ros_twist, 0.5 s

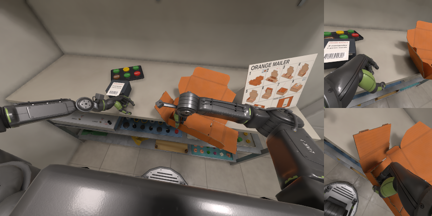R 377 -28 894, -32 0 -95, 95 1 -32, 0, tips 14 31 124, 19 48 125, 4 43 124, -12 47 122, -27 73 109. L 432 238 906, -2 -71 -70, -100 1 1, 29, tips 14 -16 124, 15 -77 125, 6 -44 74, -10 -40 66, -22 -39 59. Base. Head 8 54. Camera 95 12 1407, 59 8 -81, 14 -99 0

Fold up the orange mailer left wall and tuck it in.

right_twist: {linear: {x: 0.001, y: 0.029, z: 0.000}, angular: {x: 0.00, y: -0.06, z: 0.14}}
right_gripper: {position: 0.000}
right_thumb: {thumb_x: 0.000, thumb_y: 0.000, thumb_z: 0.000}
right_index: {index_x: 0.000, index_y: 0.000, index_z: 0.000}
right_middle: {middle_x: 0.000, middle_y: 0.000, middle_z: 0.000}
right_ring: {ring_x: 0.000, ring_y: 0.000, ring_z: 0.000}
right_little: {little_x: 0.000, little_y: 0.000, little_z: 0.000}
left_twist: {linear: {x: -0.001, y: 0.000, z: 0.001}, angular: {x: 0.00, y: 0.00, z: 0.00}}
left_gripper: {position: 0.029}
left_thumb: {thumb_x: 0.000, thumb_y: 0.000, thumb_z: 0.000}
left_index: {index_x: 0.000, index_y: 0.000, index_z: 0.000}
left_middle: {middle_x: 0.000, middle_y: 0.000, middle_z: 0.000}
left_ring: {ring_x: 0.000, ring_y: 0.000, ring_z: 0.000}
left_little: {little_x: 0.000, little_y: 0.000, little_z: 0.000}
cmd_vel: {linear: {x: 0.000, y: 0.000}, angular: {z: 0.000}}
head: {pan: 0.00, tilt: 0.00}
